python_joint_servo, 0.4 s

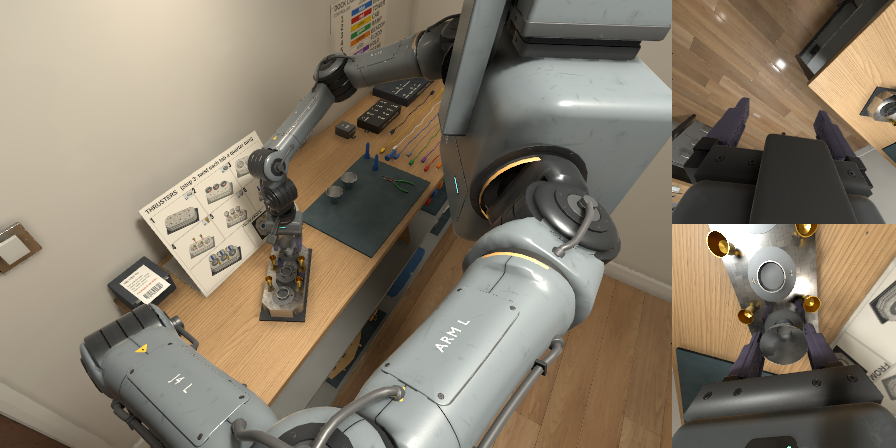R joints 62 30 -97 85 -67 -22 -130, 434 -159 85, 0 -1 -100, 100 4 0, 56. L joints 106 54 -127 98 -65 6 132, 481 374 270, 0 0 -100, 0 -100 0, 94. Torso joints 767. Base. Camera 249 529 951, 5 -67 -74, -100 -7 0
right.servo_j([1.081, 0.522, -1.687, 1.490, -1.175, -0.393, -2.260])
right.gripper.move(0.056)
left.servo_j([1.846, 0.948, -2.214, 1.706, -1.137, 0.103, 2.300])
left.gripper.move(0.094)
torso.move(0.767)
base.move(0.000, 0.000, 0.000)

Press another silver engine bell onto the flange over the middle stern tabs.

right.servo_j([1.079, 0.523, -1.688, 1.492, -1.176, -0.393, -2.259])
right.gripper.move(0.068)
